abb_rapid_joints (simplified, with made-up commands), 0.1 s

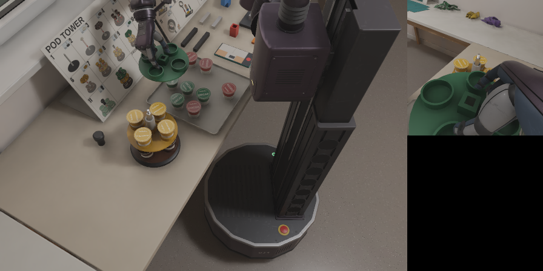R joints 99 57 -97 112 132 -59 -13, 382 -84 221, -46 19 -87, 39 92 -1, 36, tips 13 6 105, 13 71 105, 5 38 53, -8 36 47, -18 35 43. Torso joints 595. Base. Camera 261 708 999, 0 -55 -83, -100 0 0
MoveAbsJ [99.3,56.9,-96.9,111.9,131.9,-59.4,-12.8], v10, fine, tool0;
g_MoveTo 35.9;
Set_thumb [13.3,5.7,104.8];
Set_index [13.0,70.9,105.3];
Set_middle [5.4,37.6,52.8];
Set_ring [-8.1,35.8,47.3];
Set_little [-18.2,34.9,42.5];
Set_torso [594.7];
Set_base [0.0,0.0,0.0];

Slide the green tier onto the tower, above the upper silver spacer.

MoveAbsJ [99.2,54.0,-96.8,111.2,131.2,-57.9,-10.9], v150, fine, tool0;
g_MoveTo 20.4;
Set_thumb [14.5,26.2,102.6];
Set_index [14.6,50.3,102.3];
Set_middle [5.4,37.6,52.7];
Set_ring [-8.2,35.1,47.2];
Set_little [-17.9,34.9,42.4];
